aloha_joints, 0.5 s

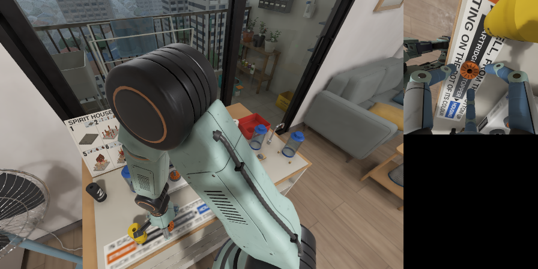R joints -25 27 138 -13 10 57, 283 144 55, 0 0 -100, 94 -33 0, 62, tips 0 -39 146, 33 19 146, -34 19 146. Torso joints 305. Base. Camera 34 161 749, 56 -43 -71, -61 -79 0
[-0.445, 0.472, 2.401, -0.220, 0.180, 0.995, 0.43, 0.000, -0.039, 0.146, 0.033, 0.019, 0.146, -0.034, 0.019, 0.146, 0.305, 0.000, 0.000, 0.000]

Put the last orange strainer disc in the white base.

[-0.435, 0.558, 2.399, -0.389, 0.100, 1.157, 0.44, 0.000, -0.039, 0.146, 0.033, 0.019, 0.146, -0.034, 0.020, 0.146, 0.305, 0.000, 0.000, 0.000]
